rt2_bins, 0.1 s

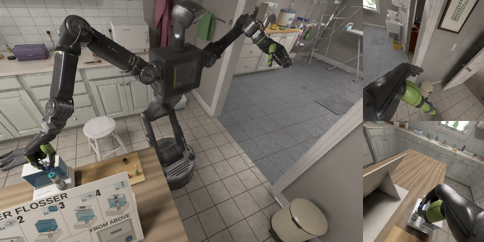R 227 -726 212, 34 -6 -94, -17 -99 0, 1, tips 16 35 124, 17 57 126, 7 45 63, -10 42 56, -22 41 51. L 441 297 478, 73 -28 -62, -33 -94 3, 96, tips 15 12 123, 21 -106 124, 4 -106 125, -13 -107 122, -28 -104 102. Base. Camera 753 -555 781, -55 48 -69, 59 80 8

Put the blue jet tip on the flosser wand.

0 128 127 125 128 128 128 255 128 128 128 128 128 128 128 128 128 128 128 128 128 128 128 128 128 128 128 128 128 0 128 128 128 128 128 128 128 128 128 128 128 128 128 128 128 128 128 128
